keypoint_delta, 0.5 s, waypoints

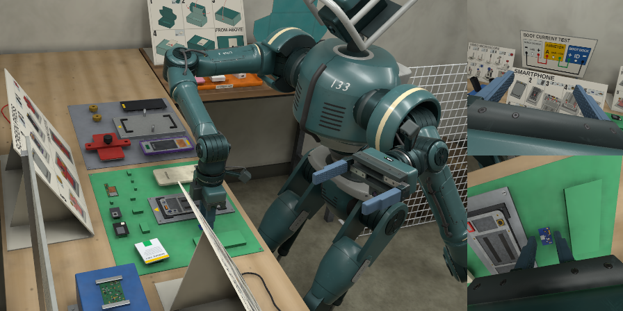R 14 843 1080, 0 100 0, 37 0 -93, 33. L 234 506 756, -83 11 -55, -53 13 83, 110. Base. Camera 862, 5 51 86, 100 -10 0

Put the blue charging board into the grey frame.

R500507500500501499501501499 L500500500
